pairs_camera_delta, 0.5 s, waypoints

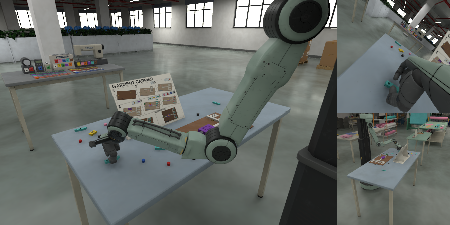R -254 199 862, -4 89 45, -52 -40 76, 9, tips 23 36 129, 24 77 131, 8 52 89, -13 48 80. Base. Camera 1387, 0 -92 -40

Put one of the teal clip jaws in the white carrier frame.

position x=+1 y=+13 z=+6 rotation rx=+0.0 ry=+0.5 rz=+0.2 grip=+1 thumb thumb_x=+0 thumb_y=+0 thumb_z=+0 index index_x=+0 index_y=+0 index_z=+0 middle middle_x=+0 middle_y=+0 middle_z=+0 ring ring_x=+0 ring_y=+0 ring_z=+0 | base forward=+0 left=+0 turn_left=+0.0
